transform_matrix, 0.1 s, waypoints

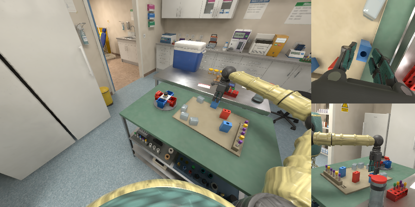R 720 -669 106, -1 -1 -100, 57 -82 0, 46. Base. Head -12 40. Camera 134 -17 639, 75 -15 -64, -20 -98 0
matrix: 0.825 0.565 -0.012 0.720 0.565 -0.825 -0.010 -0.669 -0.016 0.001 -1.000 0.106; gripper: 0.046
base: 0.000 0.000 0.000
head: -0.201 0.694

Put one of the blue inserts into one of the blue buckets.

matrix: 0.833 0.554 -0.010 0.719 0.554 -0.833 -0.002 -0.670 -0.010 -0.004 -1.000 0.095
base: 0.000 0.000 0.001
head: -0.184 0.693
